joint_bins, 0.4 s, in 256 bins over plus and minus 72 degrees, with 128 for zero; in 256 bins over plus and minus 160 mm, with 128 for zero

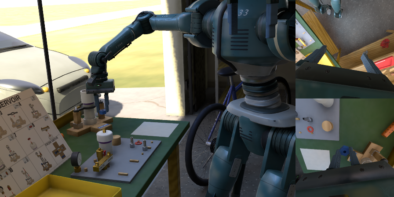R joints 96 78 -119 96 -90 66 -41, 399 -458 132, 0 2 -100, 86 -51 -1, 26. L joints 144 68 -103 119 -53 112 -124, 300 292 482, 0 0 -100, 0 100 0, 110. Torso joints 464. Base. Camera 932 961 579, -45 -85 -26, -88 48 -6

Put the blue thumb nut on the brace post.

126 119 136 87 142 137 62 1 128 128 128 128 128 128 128 255 128 128 128 128
